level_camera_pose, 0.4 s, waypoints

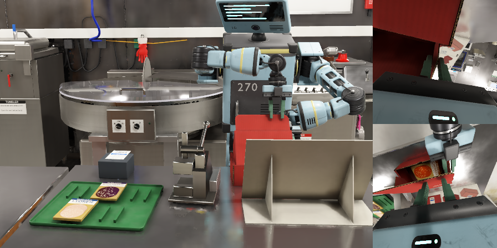R 358 399 1707, -1 98 -18, 100 0 -7, 33. L 412 519 1671, -3 30 -95, 100 0 -3, 16. Base. Camera 1493, 0 24 97, 100 1 0
R589600677499598482600500493033 L603630668497530405600500497016 B500500500

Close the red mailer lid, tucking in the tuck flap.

R590600677 L603628672497530405600500497022
